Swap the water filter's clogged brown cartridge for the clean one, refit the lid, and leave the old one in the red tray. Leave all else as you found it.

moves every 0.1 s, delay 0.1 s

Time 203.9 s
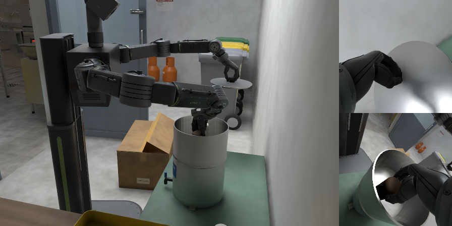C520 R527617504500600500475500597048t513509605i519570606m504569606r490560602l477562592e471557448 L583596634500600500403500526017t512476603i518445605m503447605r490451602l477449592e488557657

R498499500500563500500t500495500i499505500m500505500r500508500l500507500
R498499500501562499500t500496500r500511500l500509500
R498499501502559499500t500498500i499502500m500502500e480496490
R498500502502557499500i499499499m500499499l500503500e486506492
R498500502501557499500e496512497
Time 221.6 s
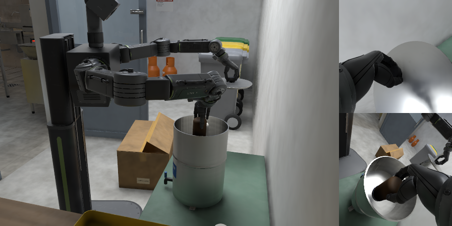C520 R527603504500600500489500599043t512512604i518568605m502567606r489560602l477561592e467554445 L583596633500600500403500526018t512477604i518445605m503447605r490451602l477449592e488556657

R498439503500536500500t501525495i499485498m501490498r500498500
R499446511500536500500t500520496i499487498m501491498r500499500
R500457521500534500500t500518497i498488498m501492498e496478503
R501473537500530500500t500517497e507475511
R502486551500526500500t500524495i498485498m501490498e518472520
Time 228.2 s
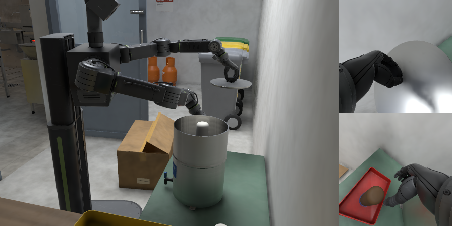C520 R546650586501600500592499460065t513500605i518578606m503578605r490577602l477577591e496583526 L583596634500600499403500526018t512477604i518446605m504447605r490452602l477450592e488556657

R533462438500521501500e510457475 Lt501489497
R533462438500521500500e507463478 Lt502485496
R532463438499521500500e504468480 Lt502483495i499511497
R530465436499521500500e502472482 Lt502482495m500503499
R527469435500519501500e501475481 Li499512497
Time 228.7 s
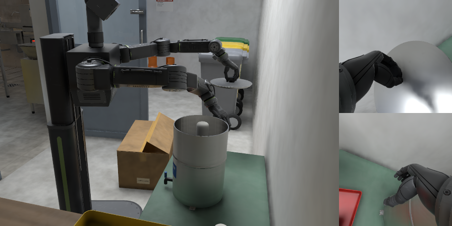C520 R560634559500600500574500433064t513501605i518577606m503578605r490578602l477577591e501564515 L583596634500600499403500526018t512477604i518446605m503447605r490452602l477450592e488556657

R523473432500513500500e499474474
R518478429e497477464 Lt502484496
R513482425e496483456 Lt502485496i499511497
R510486424500501500500e493489453 Lt502486496
R508488423e491494453 Lt502488496i499510497m500502499
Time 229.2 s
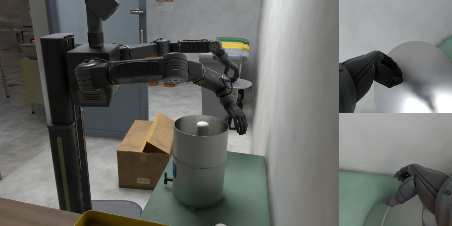C520 R570623528500600500561500421064t513501605i518577606m503578605r490578602l477577591e500552500 L583596634500600499403500526018t512477604i518446605m503447605r490452602l477450592e488556657

R506491424e489496456 Lt501489497i500509498
R501496426499501500500e487502456
R495503428499502500500e485505458 Lt501485496i500510497
R487511431500504500500e484506460 Lt501484496
R479519435500507500500 Lt502485496i499510497
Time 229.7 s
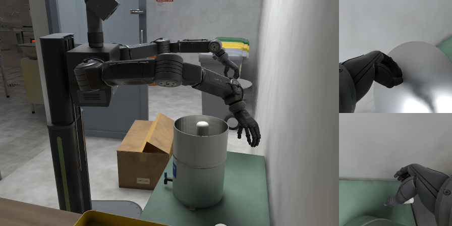C520 R572620495500600500560500420064t513501605i518577606m503578605r490578602l477577591e494550479 L583596634500600499403500526018t512478604i518446605m503447605r490452602l477450592e487556657

R472527438500509500500
R467533440500509500500
R464536441500509500500e478523464
R463537442500509500500e475526465
R464536442499509500500e474525469
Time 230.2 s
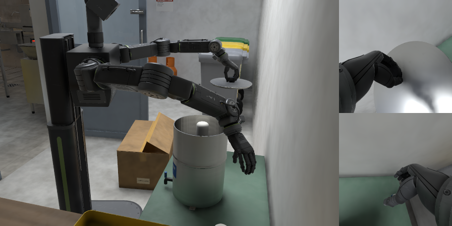C520 R560633467500600501550501413064t513501605i518577606m503578605r490578602l477577591e484555461 L583596634500600500403500526018t512477604i518445605m503447605r490452602l477450592e488556657

R464536442499509500500e474526473 Le502502497
R465535444500509500500e475524477
R466534446500509500500e477523481
R470529454500508500500e481519486
R476523464499506500500e484517490
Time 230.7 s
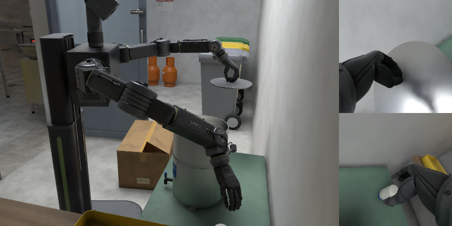C520 R545649442500600500537501407064t513501605i518577606m503578605r490578602l477577591e472566448 L583596633500600500403500526018t512477604i518445605m503447605r490452602l477450592e488556657

R485513478e491509495
hold
R497500498500501500500
hold
hold
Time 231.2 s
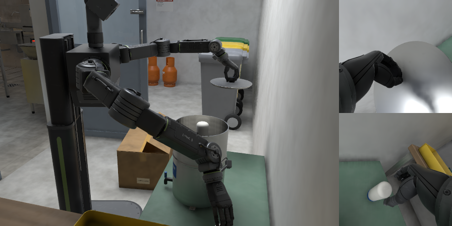C520 R538655432500600500532500405064t513501605i518577606m503578605r490578602l477577591e467570445 L583596633500600500403500526018t512477604i518445605m503447605r490452602l477450592e488557657

hold
hold
Lt503484496i499511497m501503499
R500498502
hold
Lt502485496
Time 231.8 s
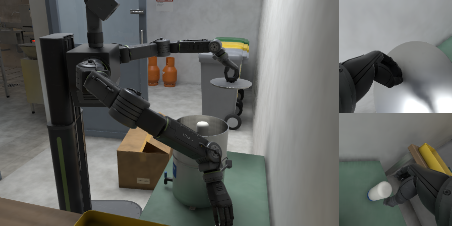C520 R539655432499600500532500405064t513501605i518577606m503578605r490578602l477577591e467570445 L583596633500600500403500526018t513477604i518445605m504447605r490452602l477450592e488557657

Lt502486496
Lt501487496i499511497m500502499
Lt501488497i499510497
R499501500
R500509499 Lt502487496
R501519498 Lt502486496i499511497
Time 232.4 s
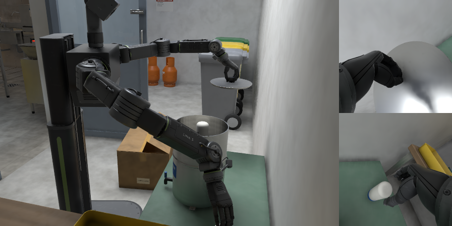C520 R539655432499600500532500405064t513501605i518577606m503578605r490578602l477577591e467570445 L583596633500600500403500526018t513477604i518445605m504447605r490452602l477450592e488557657

R500526498 Lt502485496
R500528499 Lt502484495i499512496m500503499
R499526500
R499522500
R499514500 Lt502483495
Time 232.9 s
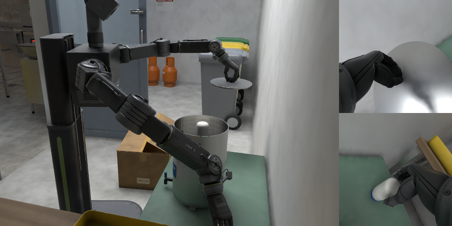C520 R539667432499600500532501405064t513501605i518577606m503578605r490578602l477577591e471576449 L583596633500600500403500526018t513477604i518445605m503447605r490452602l477450592e488557657

Li499513496
Lt502482495
Lt502483495
hold
Lt502484495
hold
Lt502485495i499512496
hold
Rt500502500i500499500m501497500r500496500l499497501 Lt502485496i499512497
Rt500507500i500493500m501492500r500491500l499492501 Lt502483495i499513496
Rt500511500i500490500m500488500r500487500l500489500 Lt502482494m500504499
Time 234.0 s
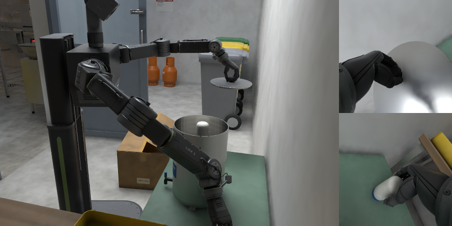C520 R539670432499600500532500405063t513501605i518577606m503577605r490577602l477576591e472578450 L583596633500600500403500526018t513477604i518445605m503447605r490452602l477450592e488557657

Rt500511500i500490500m500488500r500489500 Lt502482495
Rt500509500i500491500m500495500r500495500 Lt502483495
Rt500507499i499498499m500498499l499502499
Rt502525495i499490498m500494498 Lt501485496i499512497m501503499
Rt504540487i499480496m500489497
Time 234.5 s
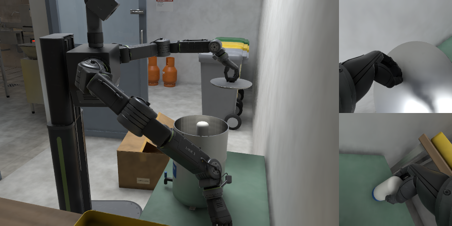C520 R539670431499600500532500405046t513509605i518568606m503568606r490564602l477565592e472578450 L583596633500600500403500526018t513477604i518445605m503447605r490452602l477450592e488557657

R499497501t504542484i499477495m501486496 Lt501486496i499511497m500502499
R499486501t504543482i499473493m501482495r500499500l500499500 Lt501487496m500502499
R499473500t504542483i499472493m501481495r500496500l500496500 Lt502488497i499510497
R499459501e490478488
R498450502t503539485i499474494m501482496l500497500e489474487 Lt502486496
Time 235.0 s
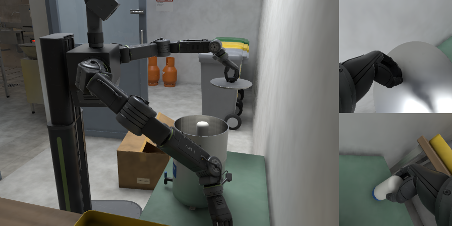C520 R539666432500600500532500405043t513513604i518569605m503569605r490563602l477565592e471576449 L583596633500600500403500526018t512477604i518446605m503447605r490452602l477450592e488557657

R500446504t502535488i499478496m501484496r500496499e490474489
R501445507500498500500t501531491i499480497m501485497e487477489 Lt501484496i499511497
R504444513499490498500t501528492i499482497m501486497e483478488
R506441520498480497500t500526493m501487497r500498500e480481486
R509438528497472496500t500525494i499483497r500499500e478482488 Lt502485496
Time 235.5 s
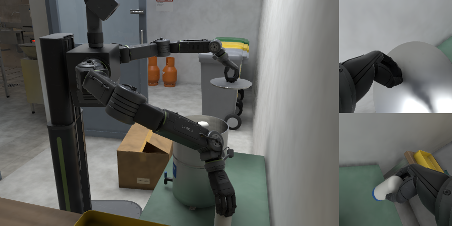C520 R540644434501600500535499406043t513512605i518569605m503568606r489561602l477562592e464565443 L583596633500600500403500526018t512477604i518445605m504447605r490452602l477450592e488557657

R511436534496467495500t500525494m501488497e478484489 Lt502486496i499511497
R513435538496465494500t501527493r500498500e482484492 Lt502487496i499510497
R514434539496464494500t501530492i500483497m501487497e485485494
R514434540497464494500t501533491i500481497e489487496
R513434540497464494500t502534489i499480496m501486496r501497499e493488498 Lt501485496i499511497
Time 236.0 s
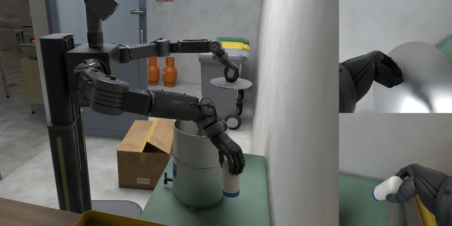C520 R546616448509599496574490434044t513512604i518568605m503568606r489561602l477562592e454558438 L583596633500600500403500526018t513477604i517445605m504447605r490452602l477450592e488557657

R513434540497464494500t502534490e497487500 Lt501484495
R512436539496464494500e501487502 Lm500503499
R509441538496464494500m501486497r500498500e503487503
R504449537497463494500e501489502
R495462534497463498500t502532491i499481497e501491502
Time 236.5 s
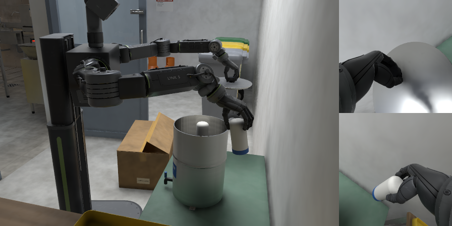C520 R553589465519598498597481483043t512512604i518568605m503568605r490560602l477562592e452552438 L583596633500600500403500526018t512477604i517445605m503447605r490452602l477450592e488557657

R487474532497463501500e502493502
R480485530496462504500
R476492529496462504500t502531492i499482497m500487497
R473496528496462505500t502530492i499483497
R472498528497462505500
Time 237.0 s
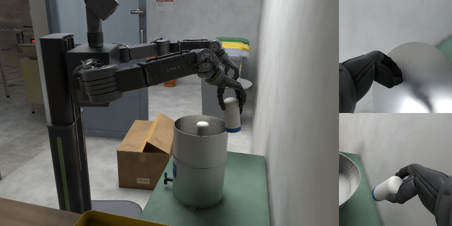C520 R547578480517598503590483539043t512511604i518568606m503568606r489560602l477562592e452550438 L583596633500600500403500526018t512477604i517445605m503447605r490452602l477450592e488557657

R472498529497462505500t502529493
R472498529496462506500
R472498529496462506500
R473499529496462506500e520493511
R475501528496462505500e522492513
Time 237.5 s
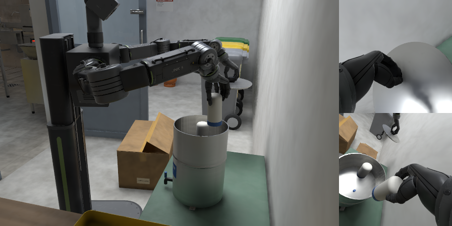C520 R535578492507600503555494583044t512511605i518568606m503567606r489560602l477562592e455550439 L583596633500600500403500526018t512477604i517445605m503447605r490452602l477450592e488557657

R478505525497463505500
R483511521498464504500
R488516516499465502500
R493517512500470501500e521500514
R496515508500476500500e518497513
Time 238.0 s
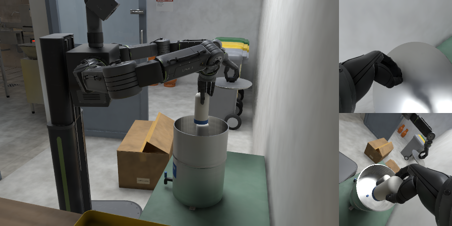C520 R527582502501600500502500600044t512511605i518568606m503567606r489560602l477562592e464549444 L583596633500600500403500526018t512477604i517445605m503447605r490452602l477450592e488557657

R497509505500485500500e513496510
Re506498505
hold
hold
hold
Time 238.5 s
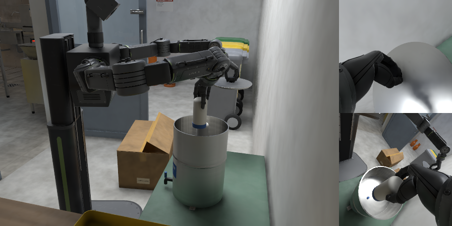C520 R526586505501600500479500598044t512511605i518568606m503567606r489560602l477562592e469548447 L583596633500600500403500526018t512477604i517445605m503447605r490452602l477450592e488557657

hold
hold
Lt500485496
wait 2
R498499499
hold
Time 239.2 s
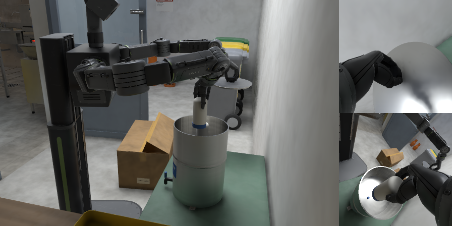C520 R526586505500600500479500598044t512511605i518568606m503567606r489560602l477562592e469548447 L583596633500600500403500526018t511477604i517446605m503447605r490452602l477450592e488557657

hold
hold
R497512499 Lt502486496
R497526499
R497541499
R498547499e502514499
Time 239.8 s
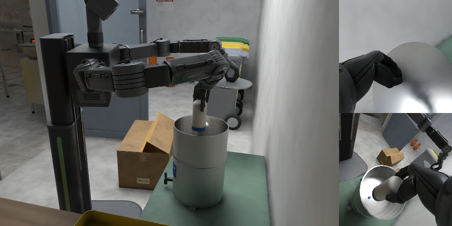C520 R526590504500600500479500598044t512511605i518568606m503567606r489560602l477562592e468550447 L583596634500600500403500526018t512477604i517445605m503447605r490452602l477450592e488557657

R498550499
R498547500
R498540500
R498531500
R498518500
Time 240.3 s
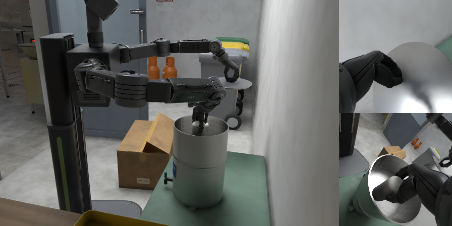C520 R526612504500600500479500598044t512511605i518568606m503567606r489560602l477562592e469557446 L583596633500600500403500526018t512477604i517445605m503447605r490452602l477450592e488557657

hold
hold
hold
R499498500
hold
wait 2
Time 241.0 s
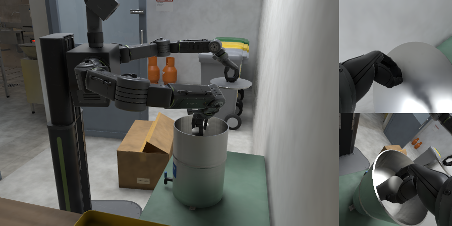C520 R526617504500600500479500598044t512511605i518568606m503567606r489560602l477562592e469559446 L583596633500600500403500526018t512477604i517445605m503447605r490452602l477450592e488557657

hold
R499499500
R499500500
R499501500
R499502500
R499503500t502530492i498483497r501498499
R498503500
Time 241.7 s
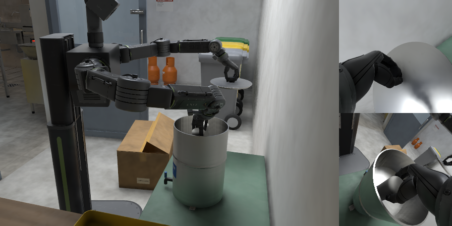C520 R526618504500600500479500598044t512511605i518568606m503567606r489560602l477562592e470559446 L583596633500600500403500526018t512477604i517445605m503447605r490452602l477450592e488557657

R498503500
R498503500t502532491i499481496
R499504500
R499504500
R499498500
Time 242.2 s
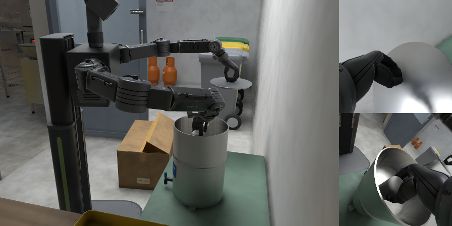C520 R526620504500600500479500598043t512511604i517568605m503567606r490560602l477562592e470560447 L583596634500600500403500526018t512477604i517445605m503447605r490452602l477450592e488557657

R498498499
hold
hold
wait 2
R498498499500502500500
R498498499500509500500
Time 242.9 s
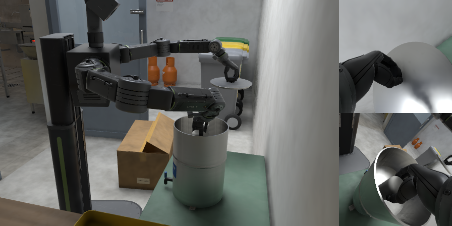C520 R526620504500600500479500598043t512511604i518568605m503567606r490560602l477562592e470560447 L583596634500600500403500526018t512477604i517445605m503447605r490452602l477450592e488557657

R498498500500519500500
R498499500500537500500
R497499500500552500500e472492483
R497499500500560500500
R497499500500561500500
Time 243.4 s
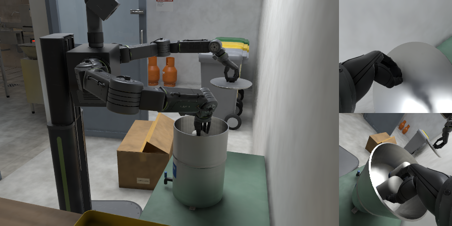C520 R526620504500600499518501598043t512511604i518568605m503568606r490560602l477562592e463559442 L583596634500600500403500526018t512477604i517445605m503447605r490452602l477450592e488557657

R497500501501559499500m502486496
R498500502501558499500
R498500502501558499500
R499499502500562499500
R499499502500565499500t504533490i498480496
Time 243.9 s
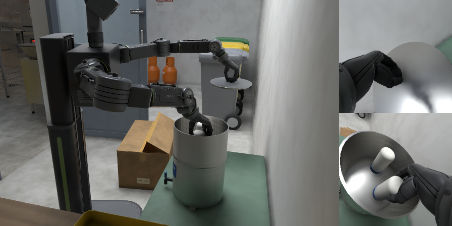C520 R526620505499600499589501546043t511512604i518568605m504568605r490561602l477562592e457557439 L583596633500600500403500526018t512477604i517445605m503447605r490452602l477450592e488557657

R500500502500568499500t505533490m500485496e545496529
R500500503500568499500e554472543
R500500503499568500500t505534490e559442564
R500500501498568500500e553429578
R500499499497568500500e543437584
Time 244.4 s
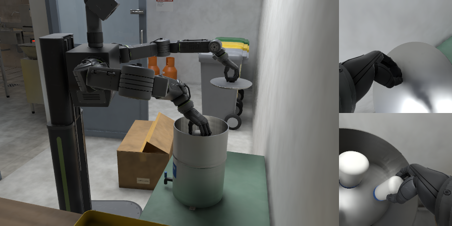C520 R526620505499600502586502449043t511512604i517569605m503569605r489561602l477562592e475549452 L583596633500600500403500526018t512477604i517445605m503447605r490452602l477450592e488557657

R501499499497569500500e532456579
R501499499498569500500i500478496m502484497e523471570
R501499499499560499500e516485555
R501499500499538499500
R501499501500517499500
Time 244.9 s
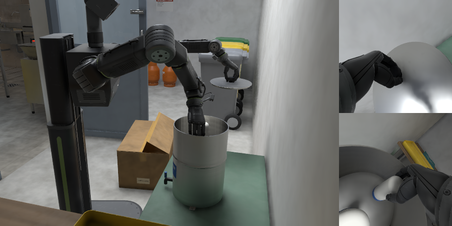C520 R527620504499600500500500400043t512512604i518568605m504568606r490561602l477562592e489529483 L583596634500600499403500526018t512477604i517445605m503447605r490452602l477450592e488557657

hold
Rt504532491i498480496m500485496
hold
R500500500500499500500t502520496i499488498m501491498r500498500
R500499500500496500500t500503500i501498500m501498500r500499500e500496506
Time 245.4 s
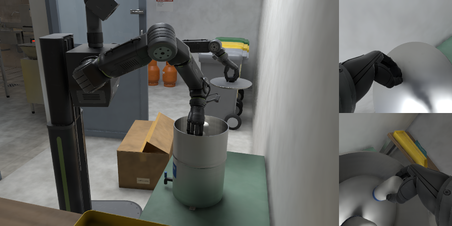C520 R527620504500600500486500401043t512512604i517568605m503568606r490561602l477562592e490529486 L583596633500600500403500526018t512477604i517445605m503447605r490452602l477450592e488557657

R500498500500490500500t500499500i501500500m501501500r500501500l500501500e498492505
R500496500500480500500t500499500i500501500m501501500r500502500l500502500
R500496500500468499500t500499500i500502500m501502500r501502500l500503500
R499496499500452499500t500498500i500502500m500502500r501503500l500503500e487494475
R498498499500439500500t500492499i500506500m500506499r501509500l500510500e482500459
